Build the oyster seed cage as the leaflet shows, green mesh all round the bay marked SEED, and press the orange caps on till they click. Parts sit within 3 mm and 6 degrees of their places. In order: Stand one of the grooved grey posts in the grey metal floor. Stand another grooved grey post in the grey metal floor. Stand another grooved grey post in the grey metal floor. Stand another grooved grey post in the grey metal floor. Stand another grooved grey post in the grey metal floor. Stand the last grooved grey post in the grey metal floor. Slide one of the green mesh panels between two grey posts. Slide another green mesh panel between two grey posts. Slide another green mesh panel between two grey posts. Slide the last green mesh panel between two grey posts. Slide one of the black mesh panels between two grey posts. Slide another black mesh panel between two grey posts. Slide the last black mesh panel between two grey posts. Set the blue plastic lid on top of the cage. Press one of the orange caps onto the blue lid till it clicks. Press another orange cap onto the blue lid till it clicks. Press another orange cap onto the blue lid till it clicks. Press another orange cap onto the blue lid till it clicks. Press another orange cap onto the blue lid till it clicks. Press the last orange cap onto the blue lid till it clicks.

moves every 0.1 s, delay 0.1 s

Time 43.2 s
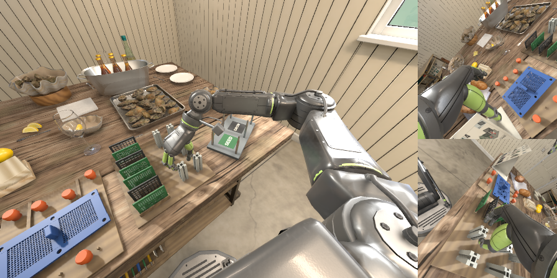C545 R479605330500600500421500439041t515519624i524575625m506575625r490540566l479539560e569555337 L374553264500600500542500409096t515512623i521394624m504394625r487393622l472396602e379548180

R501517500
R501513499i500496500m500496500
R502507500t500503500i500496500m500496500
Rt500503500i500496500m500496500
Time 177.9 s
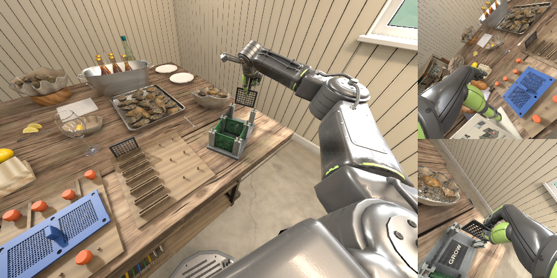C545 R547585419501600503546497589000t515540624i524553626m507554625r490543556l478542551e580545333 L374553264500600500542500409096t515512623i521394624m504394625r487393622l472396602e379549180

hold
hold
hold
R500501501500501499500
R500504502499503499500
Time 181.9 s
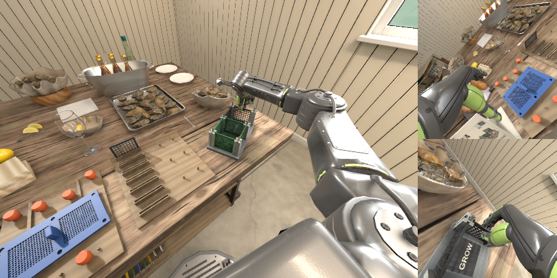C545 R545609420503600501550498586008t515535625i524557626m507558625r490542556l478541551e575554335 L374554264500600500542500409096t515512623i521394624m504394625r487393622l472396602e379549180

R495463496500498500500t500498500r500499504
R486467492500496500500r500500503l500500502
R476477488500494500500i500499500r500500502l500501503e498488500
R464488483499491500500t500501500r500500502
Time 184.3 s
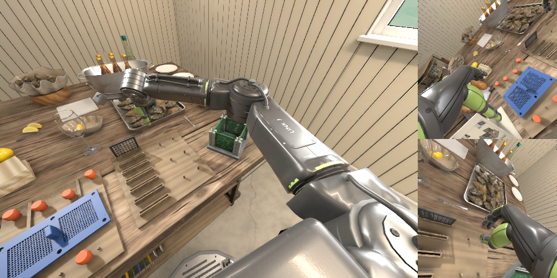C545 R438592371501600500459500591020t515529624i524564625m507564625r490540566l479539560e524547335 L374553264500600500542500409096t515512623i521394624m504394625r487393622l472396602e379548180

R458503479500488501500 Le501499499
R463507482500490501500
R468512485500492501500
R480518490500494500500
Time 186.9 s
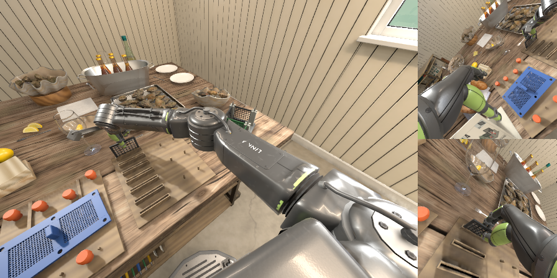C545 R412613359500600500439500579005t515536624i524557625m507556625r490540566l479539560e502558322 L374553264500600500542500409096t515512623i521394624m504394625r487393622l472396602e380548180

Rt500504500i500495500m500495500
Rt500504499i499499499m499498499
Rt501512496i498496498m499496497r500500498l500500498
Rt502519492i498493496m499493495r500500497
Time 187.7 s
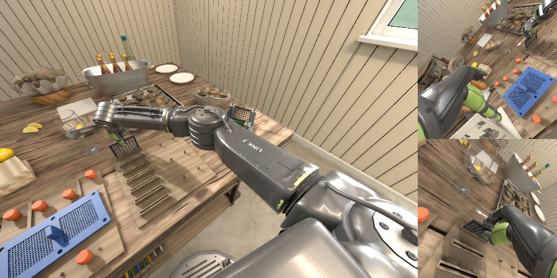C545 R413610359500600500439500579000t515540624i524554625m506554625r490540562l479539557e503557323 L374553264500600500542500409096t515512623i521394624m504394625r487393622l472396602e380548180

R501463500r500500497l500500498
R502455499r500500497l500500498
R503450499e499472498
R506454500r500501498l500501498
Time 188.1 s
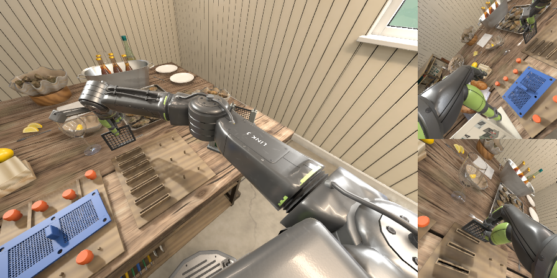C545 R413593359500600500439500579000t515540624i524553625m506553625r490540559l479540554e503550323 L374553264500600500542500409096t515512623i521394624m504394625r487393622l472396602e380548180

R512461502
R523473506500498501500
R534486510500497501500r499501499l500501498
R544494513500496500500
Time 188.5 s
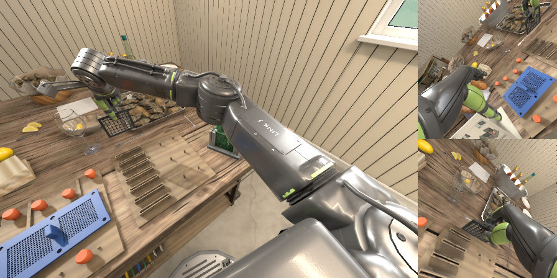C545 R420578361500600501438499578000t515540624i524553625m506553625r490541558l479540553e508540326 L374552264501600500542500409096t515512623i521394624m504394625r487393622l472396602e380548181

R549498514500496500500
R551499514499496500500r500501499e551502518
R550499513499495500500e549501514
R551499514500495500500
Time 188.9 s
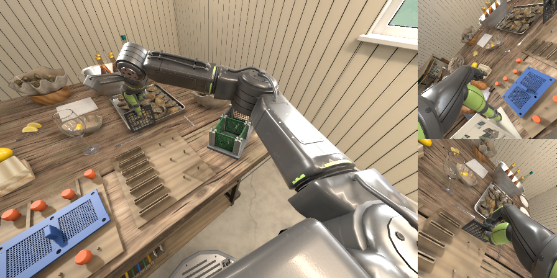C545 R440578367499600500433499574000t515540624i524553625m506553625r490542557l478541551e529541336 L374553264500600500542500409096t515512623i521394624m504394625r487393622l472396602e379548180

R551500514500496500500
R551500514500496500500
R551499514500495500500
R551499514500495500500e543502497
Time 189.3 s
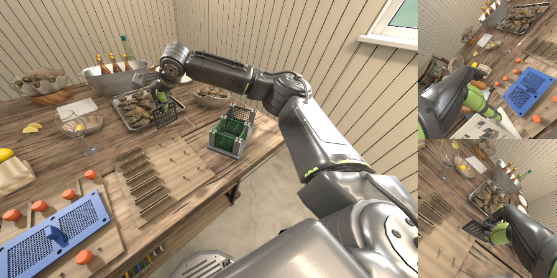C545 R462578373499600501428498569000t515540624i524553625m506553625r490542556l478541551e551545339 L374553264500600500542500409096t515512623i521394624m504394625r487393622l472396602e379548180

R551499514499496500500
R551499514499496500500
R551500515500496500500
R551499515500496500500
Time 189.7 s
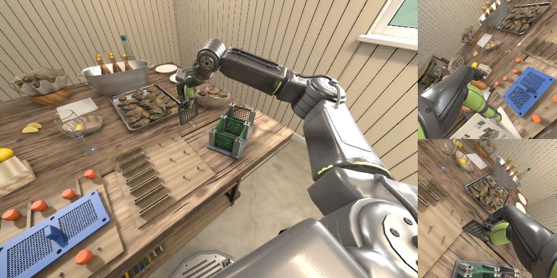C545 R484578380498600501423498564000t515540624i524553625m506553625r490542556l478541551e570547337 L374553264500600500542500409096t515512623i521394624m504394625r487393622l472396602e379548180

R551500514500495500500
R551499514500495500500
R551499513500496500500e528500486
R551499513500496500500
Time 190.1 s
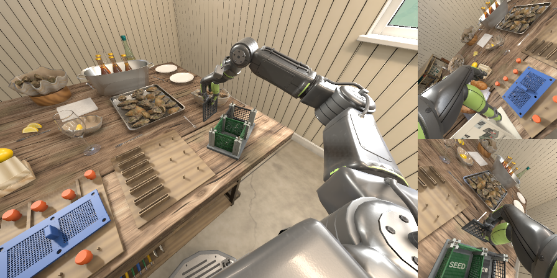C545 R506578386498600501419497559000t515540624i524553625m506553625r490542556l478541551e585549331 L374553264500600500542500409096t515512623i521394624m504394625r487393622l472396602e379548180

R551499514500496500500
R551500514500496499500
R550500514500495499500
R548500513500495500500
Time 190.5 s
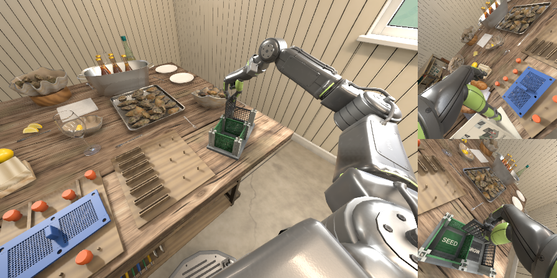C545 R528579393498600502416497554000t515540624i524553625m506553625r490542556l478541551e595550326 L374553264500600500542500409096t515512623i521394624m504394625r487393622l472396602e379549180

R545503512500496500500
R541507511500497500500
R535510509500497500500
R523513506
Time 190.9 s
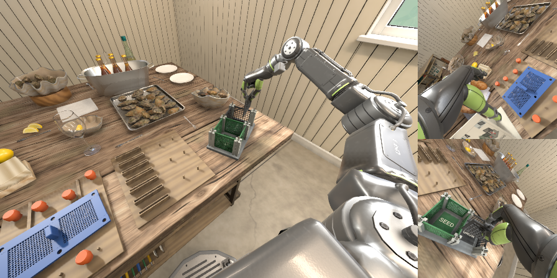C545 R549582399497600501412497548000t515540624i524553625m506553625r490542556l478541551e599552322 L374553264500600500542500409096t515512623i521394624m504394625r487393622l472396602e379549180

R511514503500499499500
R504508501e501499500
R501502500
hold
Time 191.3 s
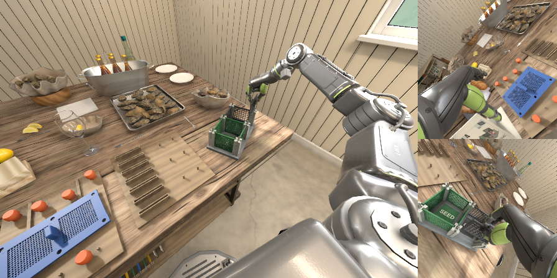C545 R552586400498600501412497547000t515540624i524553625m506553625r490542556l478541551e599552322 L374553264500600500542500409096t515512623i521394624m504394625r487393622l472396602e379548180

hold
Rt501518493m499490495r500501499
R500499499
R500501498501499501500
R500504496
R500507496501499501500
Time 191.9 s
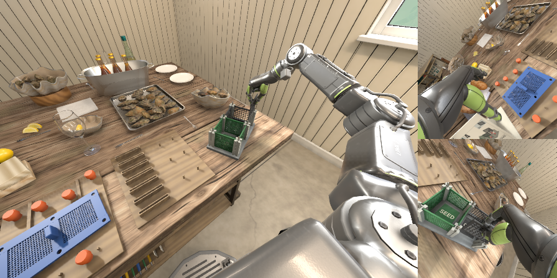C545 R552586400497600502412497547000t515540624i524553625m506553625r490543556l478541551e600552322 L374553264500600500542500409096t515512623i521394624m504394625r487393622l472396602e379548180

R501508498
R500506499
R500503499
hold
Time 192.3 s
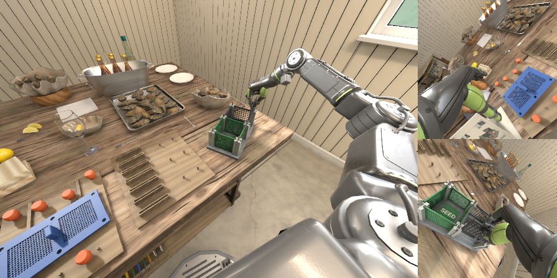C545 R552589399496600503411495546000t514540624i524553625m506553625r490543556l478541551e601553321 L374553264500600500542500409096t515512623i521394624m504394625r487393622l472396602e379548180

hold
R500506498501501499500
R501512498502502498500
R501517498
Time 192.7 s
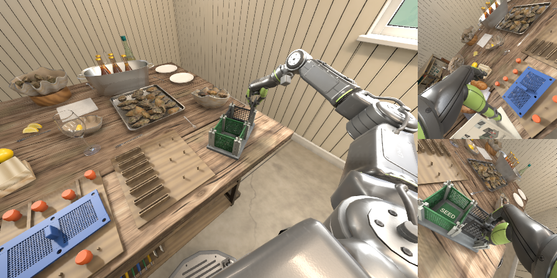C545 R552590399497600504412495546000t514540624i524553625m506553625r490543556l478541551e602554320 L374553264500600500542500409096t515512623i521394624m504394625r487393622l472396602e379548180

R500520499
R500526499
R500528499
R500525499
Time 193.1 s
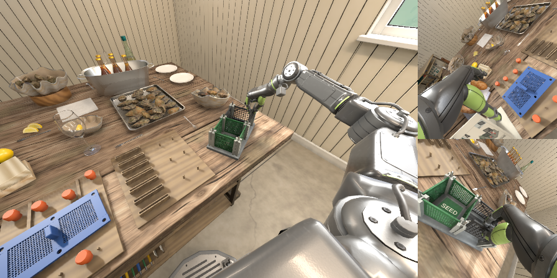C545 R552600399498600505412496548000t514539624i524553625m506553625r490543556l478541551e603556319 L374553264500600500542500409096t515512623i521394624m504394625r487393622l472396602e379548180

R499520499
R499514499
R500509499
R500505499
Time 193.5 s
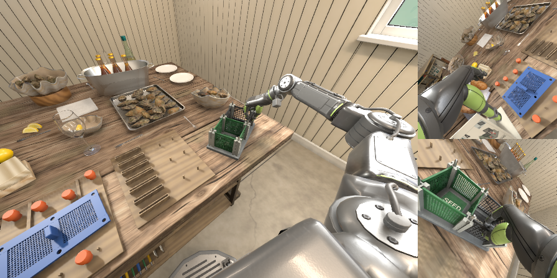C545 R552609399498600505412496548000t514540624i524553625m506553625r490543556l478541551e603559318 L374553264500600500542500409096t515512623i521394624m504394625r487393622l472396602e379548180

hold
hold
R500498499t502514495i498494498m500492496
R500497499t500505499i499498500m500497499
R500496499t500499500i500501500m500501500
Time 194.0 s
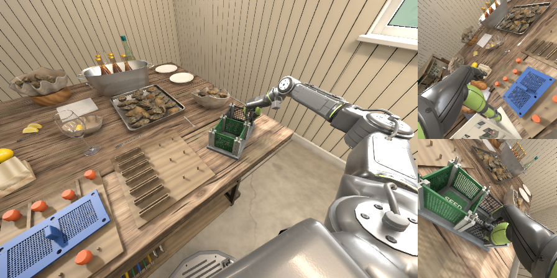C545 R552610399498600505412496548000t514539624i523553625m506554625r490543556l478541551e603560318 L374553264500600500542500409096t515512623i521394624m504394625r487393622l472396602e379548180

R500494499t500497500i501503500m499503500
R500487499t500495500i501505500m500505500
R500479499t501490500i501511500m500511500r500498504l500500503
R499470498t501493500i500508500m500508500r500499504l500499503e502489499
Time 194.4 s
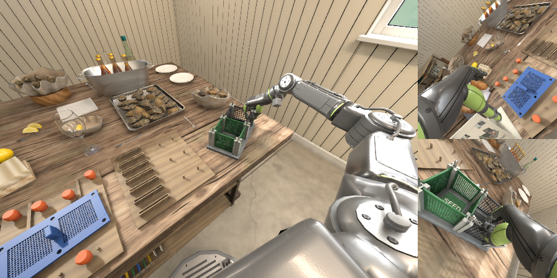C545 R552607398498600505412496548007t514535624i524557625m506557625r490543556l478541551e603559318 L374553264500600500542500409096t515512623i521394624m504394625r487393622l472396602e379548180

R496464497m500505500r500498507l501498506e501488500
R487469492500502500500r500499505l500499504e502490499
R478480485500503499500r500500504l500500503
R468489479500503499500r500500502l500500502
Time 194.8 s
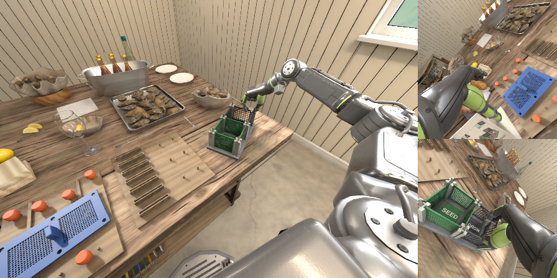C545 R548594396498600505413496549020t515529624i524564625m506564625r490540563l478540556e604555318 L374553264500600500542500409096t515512623i521394624m504394625r487393622l472396602e379549180

R460494474499504500500r500500502
R456497472499505501500l500500502
R455497472499505501500r500500502l500500501
R455497471499505500500
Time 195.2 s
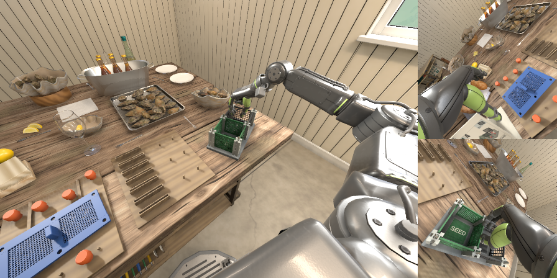C545 R531592385499600504416497555020t515529624i524564625m506564625r490541565l478540558e604554318 L374553264500600500542500409096t515512623i521394624m504394625r487393622l472396602e379549180

R456497471499505500500l501499501e488496511
R456497471499504500500
R456497472499505500500
R456497472499505501500
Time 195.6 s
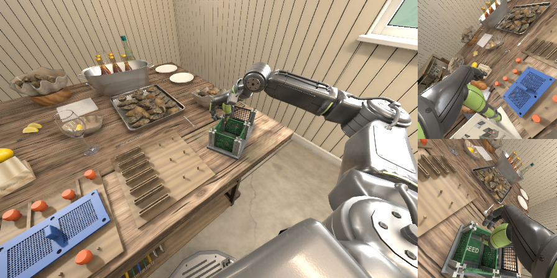C545 R511591372500600503420498560020t515529624i524564625m506564625r490541566l479539560e599553323 L374553264500600500542500409096t515512623i521394624m504394625r487393622l472396602e379548180

R456497472498505501500
R458497472498505500500
R461497474499504500500
R470498480500503500500
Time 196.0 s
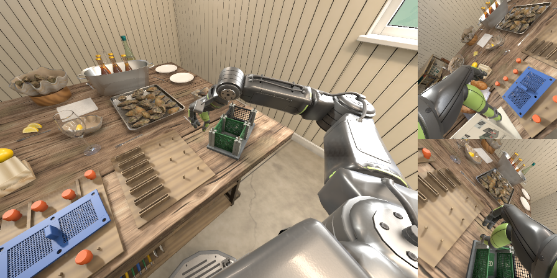C545 R492590359500600500425500566020t515529624i524564625m506564625r490541566l479539560e587553331 L374553264500600500542500409096t515512623i521394624m504394625r487393622l472396602e379548180

R481498487500502500500
R491498493e490496504
hold
hold
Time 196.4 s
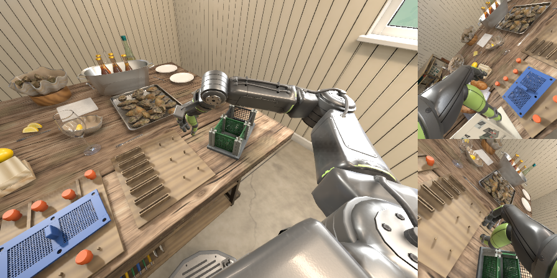C545 R485589355501600501427500568020t515529624i524564625m506564625r490541566l479539560e578552334 L374553264500600500542500409096t515512623i521394624m504394625r487393622l472396602e379548180

hold
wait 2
Rt500499501i500502501
Rt500490502i499513503m500492494
Rt500476502i496527502m499481477
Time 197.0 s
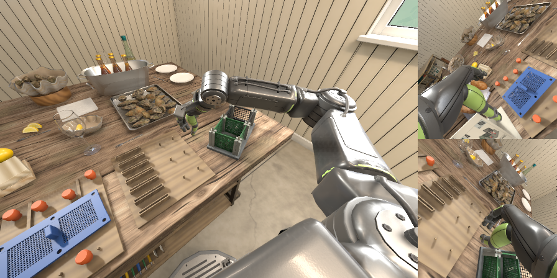C545 R485589355500600500426500568021t515528625i524565626m506564625r490541566l479539560e578552334 L374553264500600500542500409096t515512623i521394624m504394625r487393622l472396602e379548180

Rt500465499i493535498m500480461
Rt500468497i493529496m500488458
Ri497517496m500497473
Ri497506498m501499490
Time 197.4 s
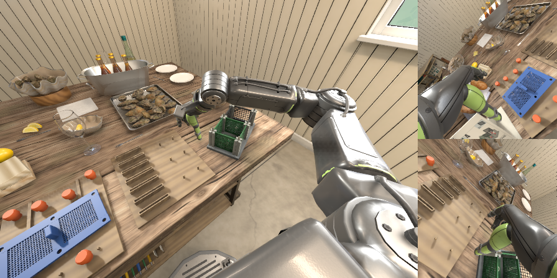C545 R485589355500600500426500568065t515493625i517603625m505543582r490541566l479539560e578552334 L374553264500600500542500409096t515512623i521394624m504394625r487393622l472396602e379548180

Rm501500496
hold
B499503505
Rm500501499 B497513519
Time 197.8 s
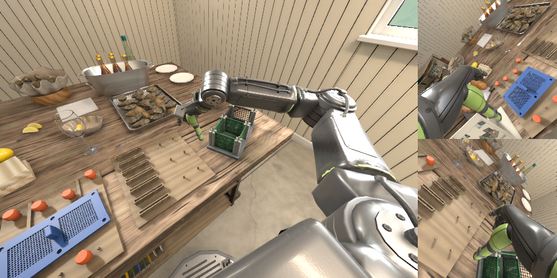C545 R485589355500600500426500568071t515488623i515605624m506543575r490541566l479539560e578552334 L374553264500600500542500409096t515512623i521394624m504394625r487393622l472396602e379548180

B495524537
R497498496500500500500 B493533549
B492535552
B493530545
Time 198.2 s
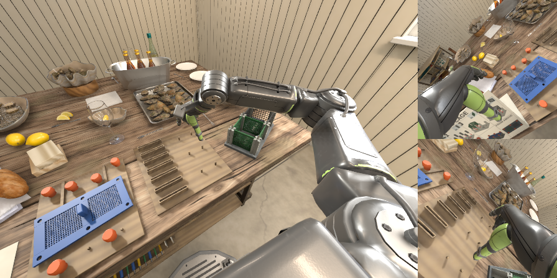C545 R484589354500600500426500568071t515488623i515605624m506544574r490541566l479539560e581552334 L373553263500600500542500409096t515512623i521394624m504394625r487393622l472396602e379548183

B495519529
hold
hold
hold
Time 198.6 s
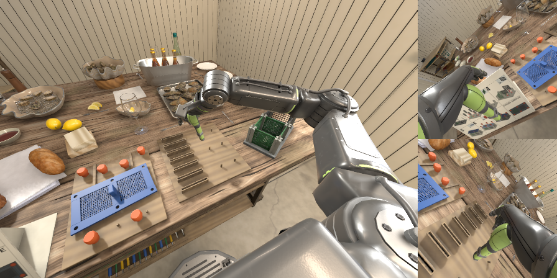C544 R486589356500600500427500568071t515488623i515605624m506544574r490541566l479539560e580552335 L375553265501600501542500409096t515512623i521394624m504394625r487393622l472396602e380548182

hold
hold
hold
hold
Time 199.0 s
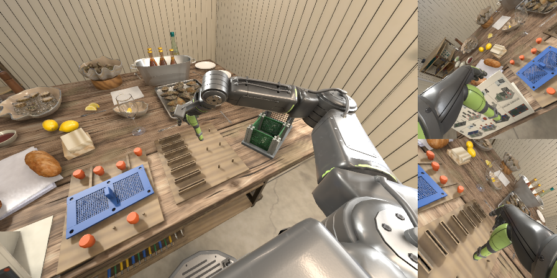C545 R485589355500600500426500568071t515488623i515605624m506544574r490541566l479539560e578552334 L374553264500600500542500409096t515512623i521394624m504394625r487393622l472396602e379548180

hold
hold
hold
R494499495500501500500t500501501i500498501
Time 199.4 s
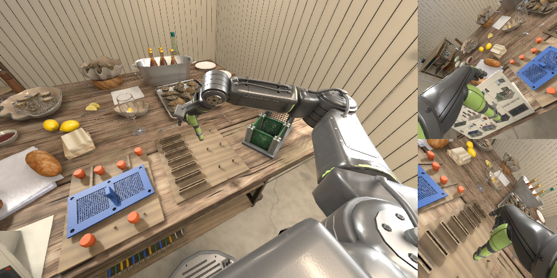C545 R485589355500600500426500568071t515488623i515605624m506544574r490541566l479539560e578552334 L374553264500600500542500409096t515512623i521394624m504394625r487393622l472396602e379548180

R485499489t500506502i500494502m500500499r500500499l500500499
R477500484500502500500t500503501i500497501m500499500r500499500l500501500
R472500481500504500500t500511503i500489503m500500498r500500498l500501498
R469499480500504500500t500502501i500498501m500500501r499500500l500500501
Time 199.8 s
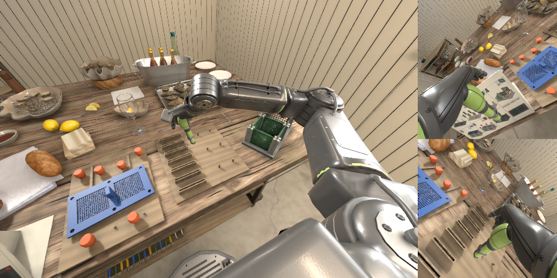C545 R477590350500600500428500570065t515492624i515601625m506543574r490540566l479539559e572552336 L374553264500600500542500409096t515512623i521394624m504394625r487393622l472396602e379548180

R468499479500503501500t500508502i500493502m500500498r500500498l500500499
R469500479501503501500t500500499i500501499m500500501r500500501l500499501e464495505
R470500479501503500500i500502499e462495502
R470499479500504500500i500504498e462498501
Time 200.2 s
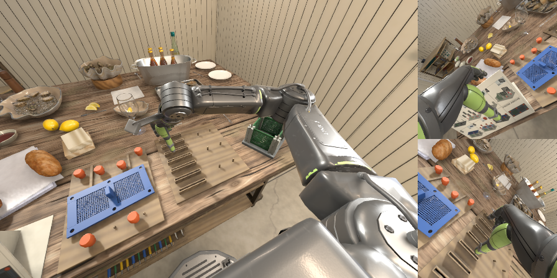C545 R463590341500600500432500573055t515498626i515593627m506543573r490540565l479539559e556551339 L374553264500600500542500409096t515512623i521394624m504394625r487393622l472396602e379548180

R469499479500504501500t500501499i500498498e459498498
R470501479500503500500t500503499i500497498e462498497
R469500479500503500500t500509500i500500499
R470499479500503501500i500502500
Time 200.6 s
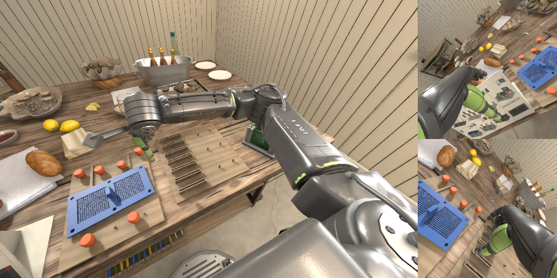C545 R449590332501600500436500577052t515499624i515590626m506544574r490540566l478539559e539550339 L374553264500600500542500409096t515512623i521394624m504394625r487393622l472396602e379548180

R470499479500503501500t500505500i500497500
R470500479500504500500t500505500i500491499
R469500479500504500500t500504500i500492499
R469502479501503501500t500504500i500497500e463497483
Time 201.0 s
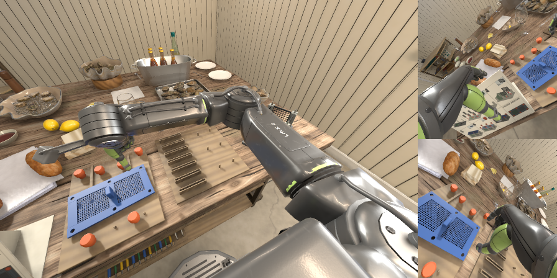C545 R435591323500600499441501580043t515507624i515586626m506544574r490540566l478539559e522550334 L374553264500600500542500409096t515512623i521394624m504394625r487393622l472396602e379548180

R470506479501503501500t500504500i500495500e466494482
R472513480500503501500t500504500i500495500e468498481
R476520483500503500500t500504500
R482526487t500503500i500497500
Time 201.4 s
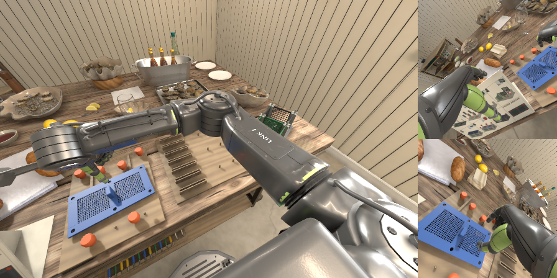C545 R422595314500600500445500583035t515512624i515580625m506544574r490540566l478539559e507549327 L374553264500600500542500409096t515512623i521394624m504394625r487393622l472396602e379548180

R488528492500501501500t500503500i500498500
R495525496t500501500i500497500
R499519498t501508499i501491499m500500498r500500498l500501499
R501510499t500503500i500497500m499500500r499500500l501500500
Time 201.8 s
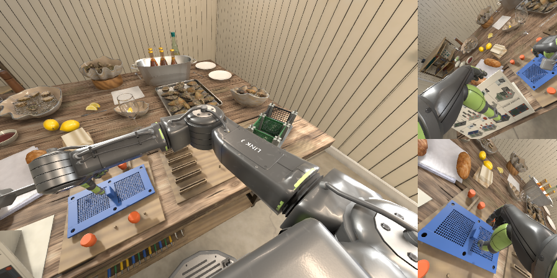C545 R417607311500600500446500584031t515514624i515577625m506544574r490540566l478539559e501556322 L374553264500600500542500409096t515512623i521394624m504394625r487393622l472396602e379548181

Rt500501500i500502500m500500501r500500501
Rm500500501r500500501l500500501
hold
R501500500
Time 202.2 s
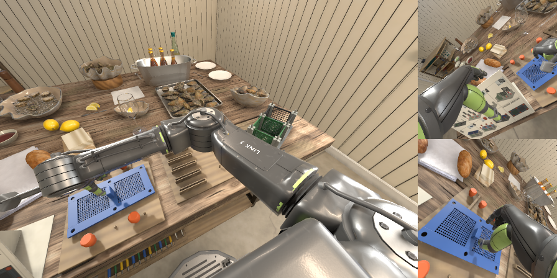C545 R417609311500600500446500584029t515517624i515577625m506544574r490540566l479539560e501557321 L374553264500600500542500409096t515512623i521394624m504394625r487393622l472396602e379548181

R501507500
R501514500
R502520500
R502523500499501501500t500506500i500495500e500523496
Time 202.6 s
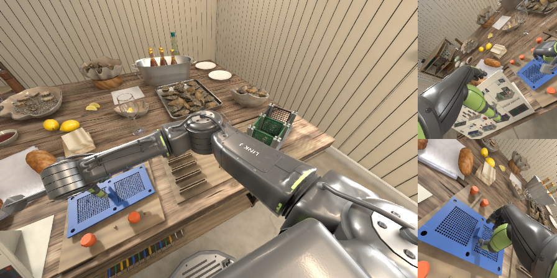C545 R417613311500600500446500584029t515516624i515578625m506544574r490540566l478539560e501559321 L374553264500600500542500409096t515512623i521394624m504394625r487393622l472396602e379548181

R501521500
R501516500
R501508500t500504500i500496500
Rt500504500i500496500
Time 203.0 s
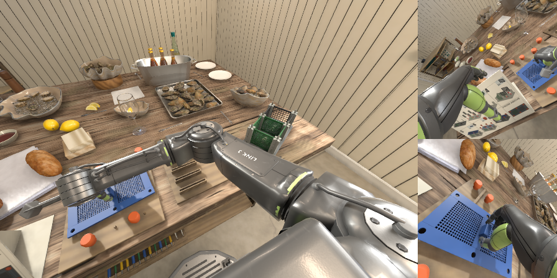C545 R417622311499600499447501585021t515522624i515573625m506544574r490540566l478539560e501567320 L374553264500600500542500409096t515512623i521394624m504394625r487393622l472396602e379548181

Ri500496500
R501499499t500504500i500496500
Rt500504500i500495500
Rt500506499i500494499
Rt501518495i502482495m500500497r500500497l501500498
Rt503530489i505471489
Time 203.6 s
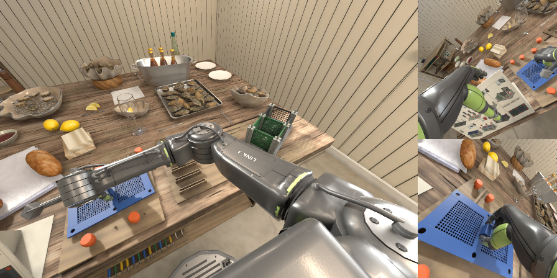C545 R416622311499600499447501585016t515526625i515569626m506544574r490540566l478539560e501567320 L374553264500600500542500409096t515512623i521394624m504394625r487393622l472396602e379548181

R502498500t503532487i505469487m500500497r500500497l501501497
R502490500t503533487i504467486m500500497r500500497l501500497
R501481500m500500497r500500497
R501471499t507532487m500500497r500500497l500500498
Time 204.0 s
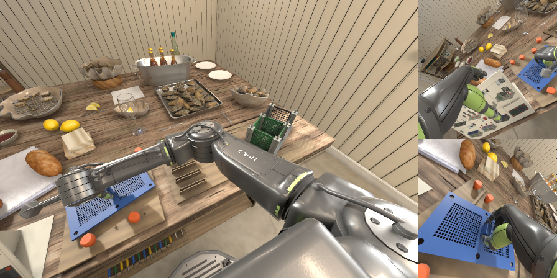C545 R417620311499600499447501585013t513528624i516568625m506544570r490540562l479540556e502567320 L374553264500600500542500409096t515512623i521394624m504394625r487393622l472396602e379548181

R501462499i506468487m500500497r500500497l500500498
R502454500e497475502
R502449500m500500497r500501497l500501498e497464502
R505452501e499462503
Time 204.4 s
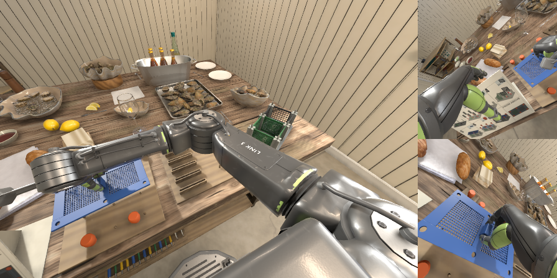C545 R417603311499600499446500584013t516527624i515568625m506544566r490540559l479539554e501559322 L374553264500600500542500409096t515512623i521394624m504394625r487393622l472396602e379548181

R509459504e503475503
R519472510500499500500m500501498r500501499l500501498e515490511
R530484515500498499500
R538491522500498500500
